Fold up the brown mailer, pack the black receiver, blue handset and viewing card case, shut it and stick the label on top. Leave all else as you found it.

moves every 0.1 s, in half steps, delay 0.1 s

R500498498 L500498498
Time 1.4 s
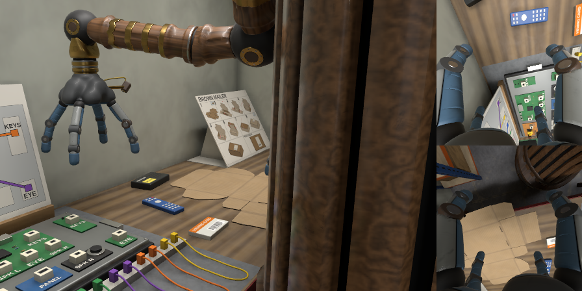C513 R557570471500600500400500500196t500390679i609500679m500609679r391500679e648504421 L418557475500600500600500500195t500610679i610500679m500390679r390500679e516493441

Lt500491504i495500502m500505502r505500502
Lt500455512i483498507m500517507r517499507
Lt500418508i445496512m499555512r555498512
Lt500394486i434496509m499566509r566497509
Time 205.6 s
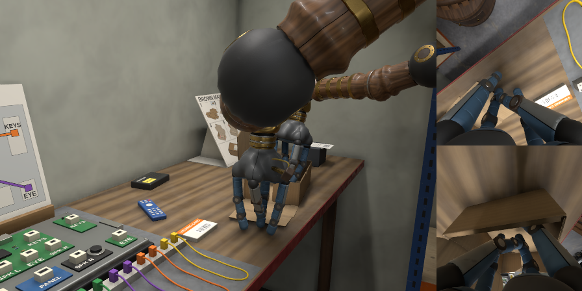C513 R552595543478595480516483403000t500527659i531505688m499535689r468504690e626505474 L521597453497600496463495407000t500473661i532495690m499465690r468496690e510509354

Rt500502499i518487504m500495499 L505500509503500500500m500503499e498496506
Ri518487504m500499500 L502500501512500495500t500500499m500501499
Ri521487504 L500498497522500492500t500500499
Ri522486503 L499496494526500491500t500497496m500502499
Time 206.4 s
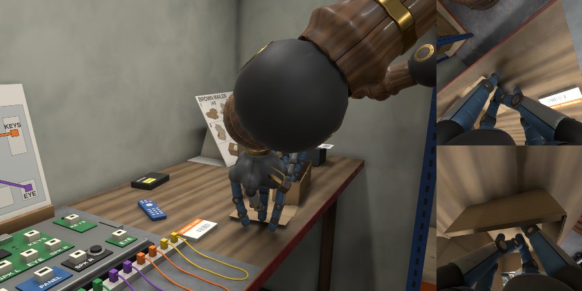C513 R552595543479596480516483403000t500528659i531505689m499536690r468504690e626505474 L522596455507597521463522410000t500472660i532495690m499466689r468496689e514512338

Ri524486503 L505480507518500491500m500503499
L507478511512500495500
Ri525487503 L504480514508500496500
Rt500502499 L506482515505500497500m500502500
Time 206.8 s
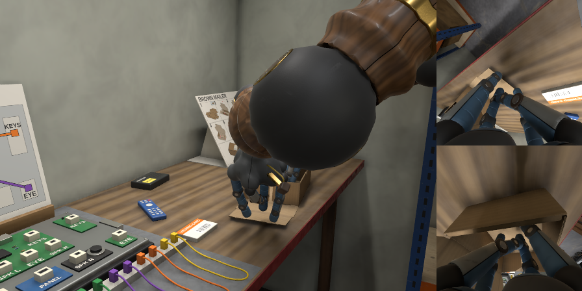C513 R552595543478595480516483403000t500528659i531505690m499537690r468504690e626505474 L522591457511594533464535413000t500472660i532495690m499467689r468496689e517514330

Rt500501499i526487503 L507486514504500498500
Rt500502499 L506492508m500502499
Lm500504499
Ri527486503 Lm500500499
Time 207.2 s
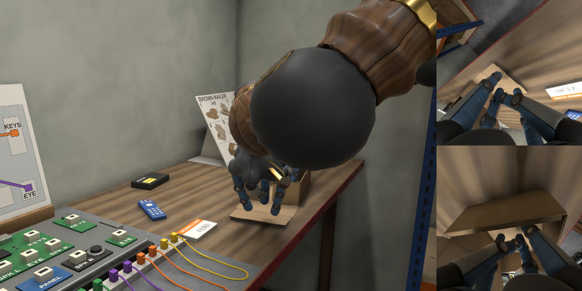C513 R552595543478595479516483403000t500529660i531505690m499537690r468504690e626505474 L523589459512593535465537414000t500472659i532495690m499467689r468496690e518515331

Rt500501499 Lm500502500
Ri528486503 L500502497496500502500m500502500
L495504488485500506500t500505504m500501500
Ri529487503 L491506479475500511500t500499499m500504499
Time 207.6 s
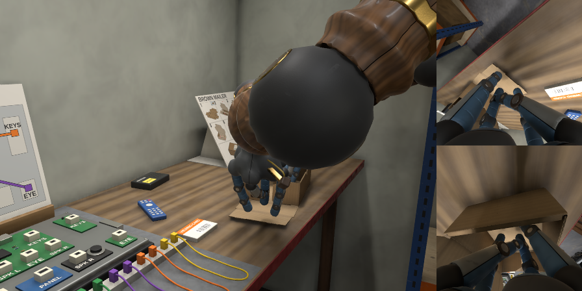C513 R552595543478595480516483403000t500529660i531505690m499537690r468504690e626505474 L523589458511594533464535413000t500472659i532495690m499466689r468496689e517514331

Ri528487503 L491506480471500513500t500497498
L493508484470498511500t500497498
L495508491470498511500t500498498
L498508496468500513500
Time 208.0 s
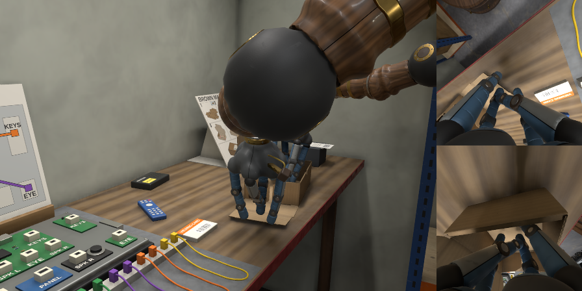C513 R552595543478595480516483403000t500529660i532505690m499537690r468504690e626505474 L520591453503599512463512408000t500472660i532495690m499467689r468496690e512510340

Ri528486502 L502508504468500513500
L504510508470500514500
L507516511471500513500
Ri530486504 L508516515474500509500
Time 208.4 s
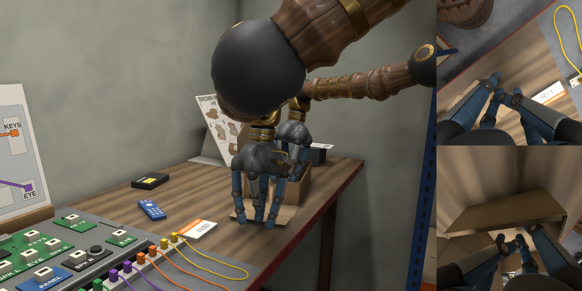C513 R552595543478595479516483403000t500529660i532505688m499537690r468504690e626505474 L520594453494599489463488408000t500472660i532495690m499467689r468496690e508506357

Ri533486504 L509510518485500506500
Ri531486504 L509502518e502492535
Ri527486503 L507500514
L505502509504500501500
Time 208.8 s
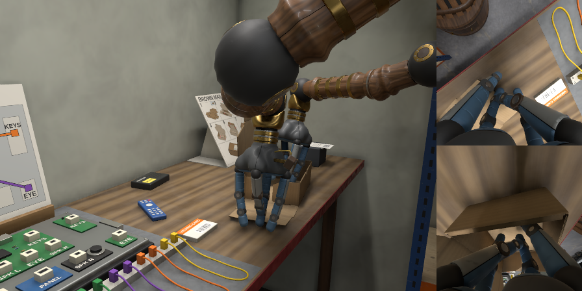C513 R552595543478595479516483403000t500529660i533505690m499537690r468504690e626505474 L521595456490597480464477410000t500473660i532495690m499468688r468496689e509505370

L505504504515500494500m500499500
L501506498525500489500t500499498
Ri526486503 L500506494527502489500t500499498m500496501
L501504496527502489500m500495502
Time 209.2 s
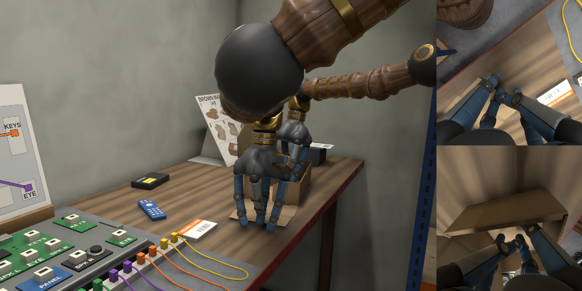C513 R552595543478595480516483403000t500529660i532505690m499537690r468504690e626505474 L521597456495599491463490408000t500473660i532495690m499470688r468496690e509506363

L501500498526500491500m500496501
L501500498526500491500t500499499m500495501
L501500498525500489500t500498498
L503498500525500489500t500500499i502500500m500493502
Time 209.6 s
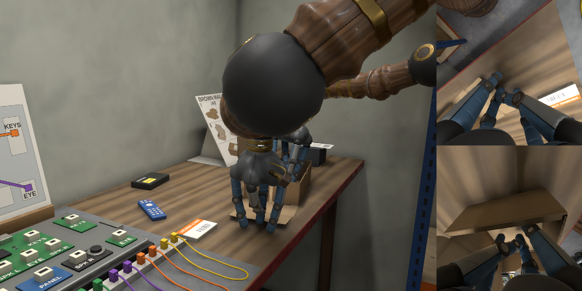C513 R552595543478595480516483403000t500529660i532505690m499537690r468504690e626505474 L521597455502599510463510408000t500474660i532495690m499470687r468496689e512510348

Ri527487503 L503496503527500489500t500499498i501500500m500494502
L505494504527500489500t500500499
L506490508523500491500t500498498m500492502
L507488511518500494500t500499499i499500500m500493502
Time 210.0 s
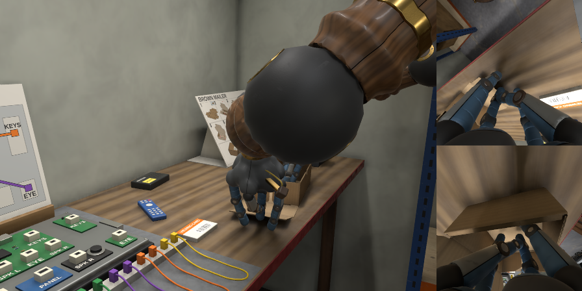C513 R552595543478595480516483403000t500529660i532505690m499537690r468504690e626505474 L521596456510595528464530411000t500475660i533495690m499471688r468496689e516514334

L508486515511500496500m500493502
L510488516507502498500m500494502
Ri527489502 L508494512m500495501
L505498507501500498500t500499499m500496501
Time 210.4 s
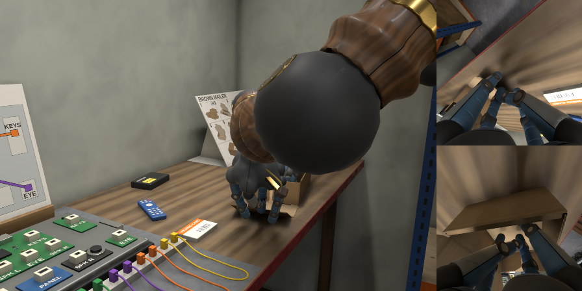C513 R552595543478596480516483403000t500529660i532504690m499537690r468504690e626504474 L522593458512593535465537414000t500475660i532495690m499472687r468496689e518515330

Ri526490502
Ri521490502 Lt500500499m500496501
Ri519490502 L505498504503500500500t500499499m500497501
Ri528491502 L504494501506498502500t500500499
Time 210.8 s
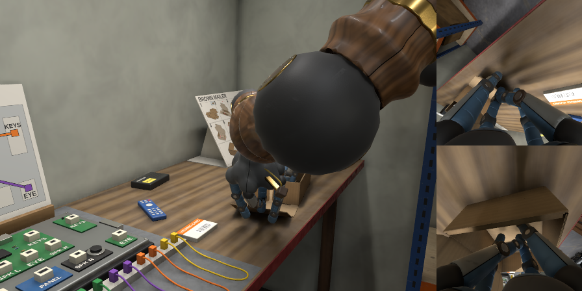C513 R552595543478596480516483403000t500529660i531504690m499537690r468504690e626505474 L522593458512593535465537414000t500475660i532495690m499472687r468496689e518515330

Ri529491502 L504490498510498503500t500499499m500498500
Ri530491501 L506486505516500500500m500499500
L508482515517500496500
Ri526491501 L510480522515500494500m501501500
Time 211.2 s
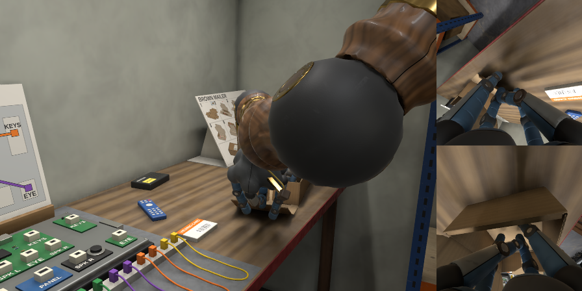C513 R552595543478596480516483403000t500529660i532504689m499537690r468504690e626505474 L522591459512589544465545417000t500475660i532495690m499472686r468496690e521517326

Ri525492502 L511484525512502495500m501502500
L512490523508502496500m501503499
Ri524493504 L512498520504500498500m501503499
Ri523493505 L510510516499500502500t500500499m501504499
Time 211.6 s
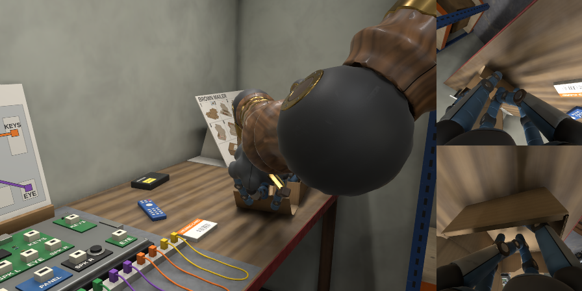C513 R552595543478596480516483403000t500529660i534504686m499537690r468504690e626505474 L524587464515585550467552421000t500476660i532495690m499473686r468496690e523518325

L505522512493500502500t500499499m501506498
Ri522493505 L504526511489500504500t500499500m501507498
Ri522494505 L504534511485500506500t500498499
L505544519481498507500t500499498m500506498
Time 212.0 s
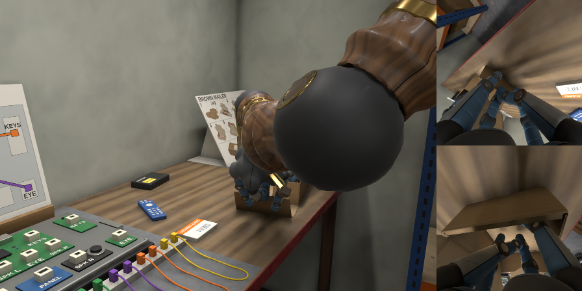C513 R552595542478596480516483403000t500529660i535502688m499537690r468504690e626505474 L524589465514587547466549420000t500476661i532495690m500475686r468496689e522519328

Ri521497504 L508552528479498509500m499507498
Ri520499503 L513546537482500506500t500499498
Ri519502503 L510520535488500505500t500498497m500504499
Ri519501504 L509502523495498506500t500499499
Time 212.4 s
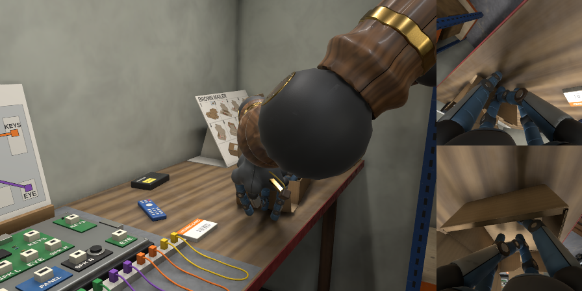C513 R552595544479596481516484403000t500529660i535501689m499537690r468504690e626505474 L525597470511592538465539415000t500477660i532495690m500474686r468496690e521519339

Ri519500504 L509494520501498506500t500498498m499504499
Ri518501503 L505480522t500499499m499499501e488492527
Ri518503502 L504474524500496500500t500498498m499493502
Ri517504502 L505478519502484494500m499493501
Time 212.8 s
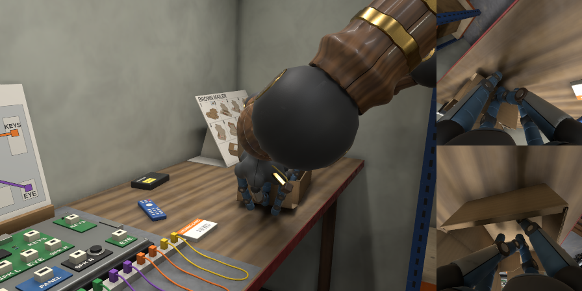C513 R552594544479596481516485403000t500529660i535500690m499537690r468504690e626505474 L526594475508592538465538415000t500477660i532495690m500473687r468496690e519519344

Ri516505502 L510484513507472488500t500499499m499493501
Ri515506502 L511484512512468486500t500499499m499492502
Ri515507502 L508486512510472488500t500499499
L506494508505484494500m499494502
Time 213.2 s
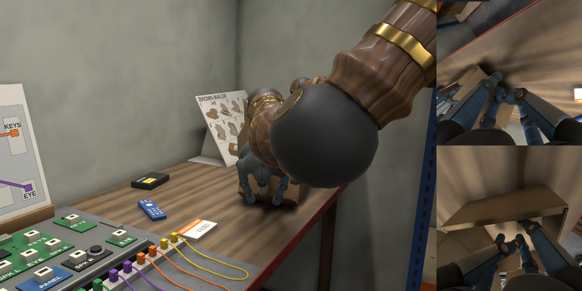C513 R552595544479596481516485403000t500529660i535500690m499537690r468504690e626505474 L528590478508589545485546412000t500476659i532495690m500471687r468496689e524523343

Ri514508502 L503500505501494498500t500500501m499495502
Ri514509502 Lt500498500m499496502
Ri513510502 Lm500497502
Ri512511502
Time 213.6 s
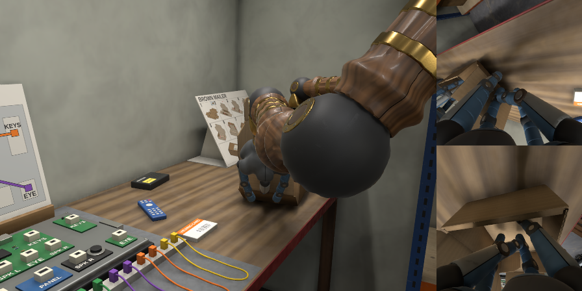C513 R552595544479596482516485402000t500529660i534501690m499537690r468504690e626505474 L528590479507588546491547412000t500476660i532495690m499470688r468496690e527525342

L503500500m500499501
Ri512512501 Lm500497501
Ri512512501 Lm500497501
Ri512513501 Lm500496501
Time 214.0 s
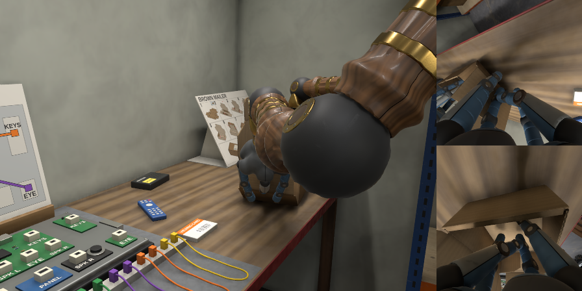C513 R552595544479596482516485402000t500529660i534502690m499537690r468504690e626505474 L528590479507588547491547412000t500476661i532495690m499469689r468496690e527526342

Ri513512501 L505498512503492497500
Ri514511501 L508492530506478490500t500499499
Ri514511501 L513484537509470486500t500499498m501498501
Ri513510502 L516480537509468486500
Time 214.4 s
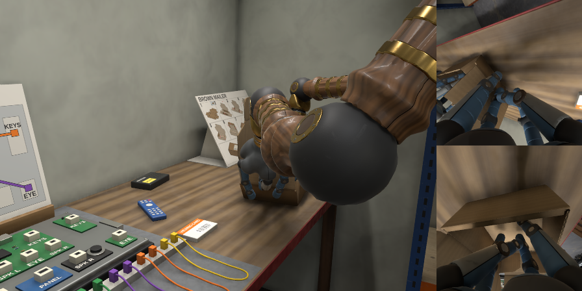C513 R552595544479596481517485403000t500529660i532506690m499537690r468504690e626505474 L529588483507586550503550413000t500476661i532495690m499467690r468496690e530528343

L516480534510468488500t500499499
L514484533512468486500t500498498m500496500
Ri516507502 L511478530512468486500t500498498
Ri517507502 L511470530510468488500m501497500
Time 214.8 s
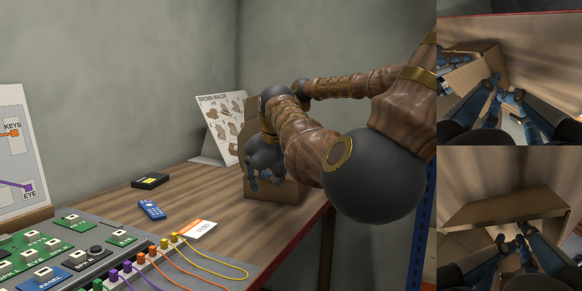C513 R552595544479596481517485403000t500529660i531508690m499537690r468504690e626505474 L532584491503582557529554421000t500476660i532495690m499466690r468496690e540535347

Ri518506502 L511476530510468488500t500498499i502498500m501501499e543522520
Ri515506502 L510488529512468486500t500498499m500502499
Ri519505502 L508498528512468486500t500499500m500502499
Ri516505502 L507506529510468488500t500498499i506497501m500497501
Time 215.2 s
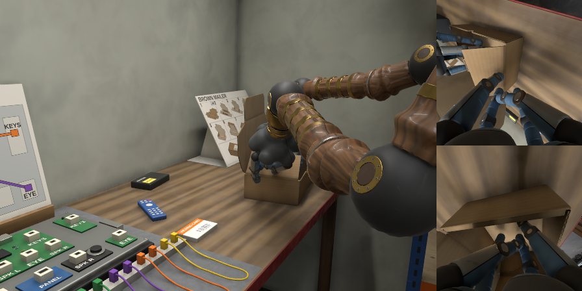C513 R552595544479596481517484403000t500529660i531507690m499537690r468504690e626505474 L533579497497577563553555436000t500474659i526497688m499465689r468496690e550540350

Ri517505502 L506510531510466488500i509496502m500501500
Ri516505502 L506512531510466488500
Rt500500499i517505502 L506514531510468488500t500499500i507500502m500501500
Ri517505502 L505516528510468488500i506501501m500499501
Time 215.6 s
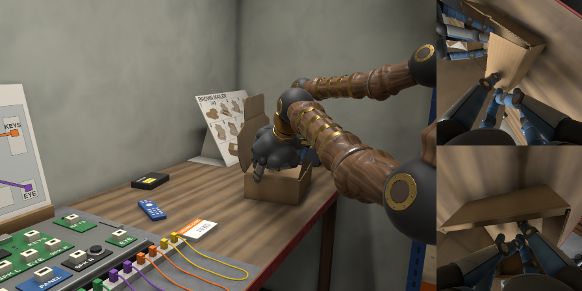C513 R552595544479596481517484403000t500529660i531507690m499537690r468504690e626505474 L533581504489573567573552456000t500473659i532492689m499464690r468496690e563545355

Ri517504502 L506512521501478498500i504502501m500501500
Rt500502498i518504502 L507508511487494513500i502503501
Rt500501499i519503502 L508506506481504520500t500498499m500505499e446480528
Ri518503502 L508506506479508522500t500499500i498504500
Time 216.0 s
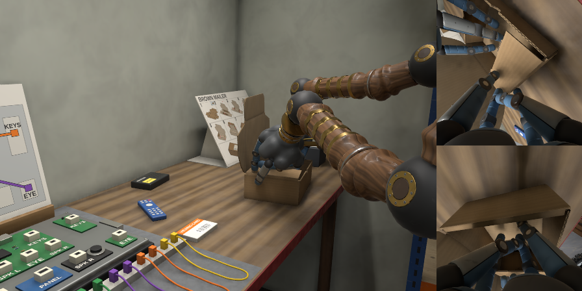C513 R552595544478596481516484403000t500528659i531507690m499537690r468504690e626505474 L534583507480575563577552463000t500472659i537492691m499463690r468496690e566546360

Rt500501499i516503502 L508506506478508520500i497504499
Rt500502499i518503502m500497500 L509506505478506520500i497505499
Ri519503502 L509506505478506520500m500504499r501500500
Rt500504497i519502501m500495499 L507506504479506519500i498505500
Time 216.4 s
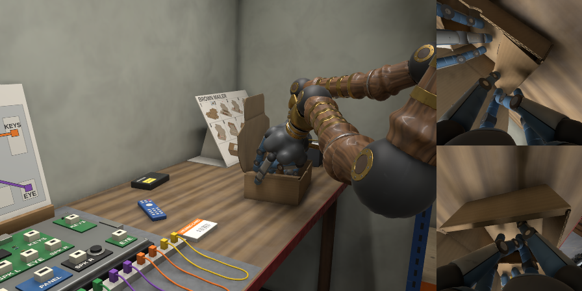C513 R552595544479596481516484403000t500528660i531507690m499538691r468504690e626505474 L535584508470580552566557451000t500472660i534493690m499463690r467496690e556542367

Rt500501499i520502501m500495499 L506506502479506519500i498505500
Ri520502501m500496499 L506506502479506519500m500503500
Rt500501499i520502501m500495499 L507506504479506519500m500502500r502501499e470474548
Rt500501499i521502501 L506506502479506519500m500504499r503501499
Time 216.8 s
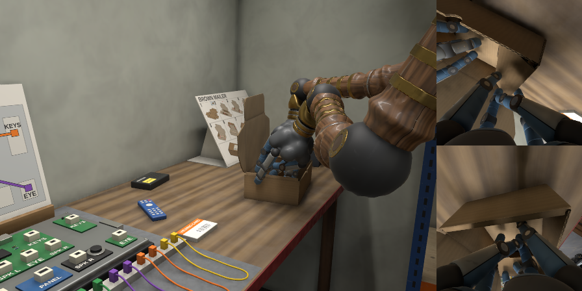C513 R552595544478596481516484403000t500528660i531506690m499537691r468504690e626505474 L535585508460582541556557440000t500472660i532495690m499463691r467496690e551538375

Rt500500499i522501501m500496499 L505506504477506518500m500504499
Ri519501500 L505508504475506518500t500500499m500504499
Ri521501501 L503506503473506519500r504499499
Rt500498502i518501502 L502506501475506518500
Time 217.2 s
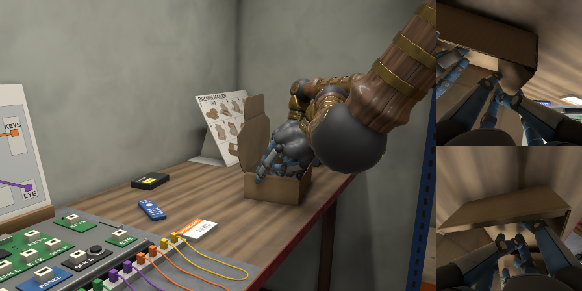C513 R552596543479596481516484403000t500527660i534506686m499536690r468504690e626505474 L536587509450582528544553428000t500472660i531496689m499464690r467498690e547532386

Rt500497502i517501504 L502504501483504514500t500499499
Rt500498502i516501505 L502502501492502506500i502501500
Rt500499501i516501506 L500500500
Rt500502499i516501506 Lr504497499
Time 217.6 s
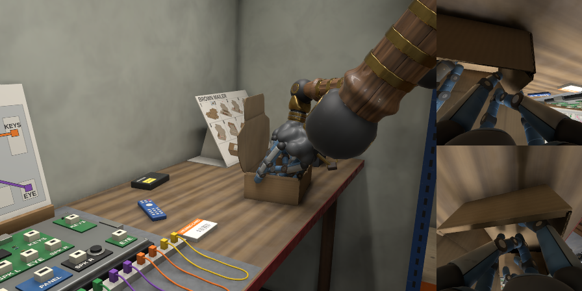C513 R552596543478596480516484403000t500525662i534506686m499535690r468504690e626506473 L536587509444580521538548421000t500473660i531496689m499464690r467498690e546529393

Ri516501505 Li501501501
R504520493i516501504m500497500 L491502498497510497500i500501500e485494493
R505520494i515501504 L478506495492524494500i501501501r504496499e470492477
R505520497 L474506494486526498500i501500500
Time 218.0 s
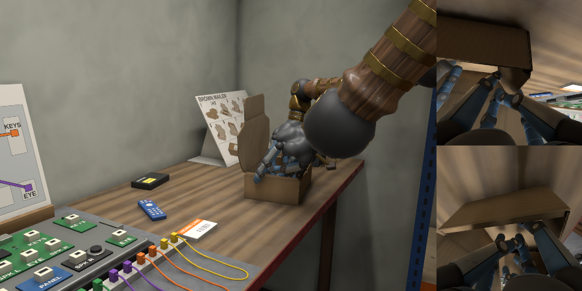C513 R553595544478596480516484403000t500526662i532507687m499536691r468504690e626505474 L534588508446581523535546418000t500472660i533496690m499464690r469498689e545528393

R505520497m500498500 L478504492480520509500
R505520497t500501499i515498504m500500499 L485500490477514515500i500501500r501498500
R507520498i517496504m500499500 L490500487477508518500i496502499r498501501
R507518498499502504500i516494505 L488500483484504516500i492503499r497502501
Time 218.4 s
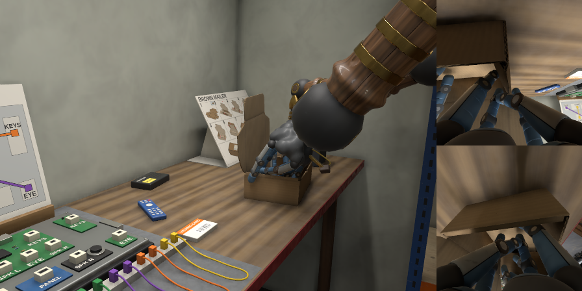C513 R553596545478596480516483403000t500526662i529511688m499537691r468504690e627504475 L531588507444581519520535408000t500472660i540492691m499464690r471494689e540525393

R504518498i516494505m500496499 L487502478i491506498
R504516498i519493505m500497499 L487502481
Rt500500501i524492505 Li488508498
R505514497t500501499i525487505m500496499 Lt500499499i482509497
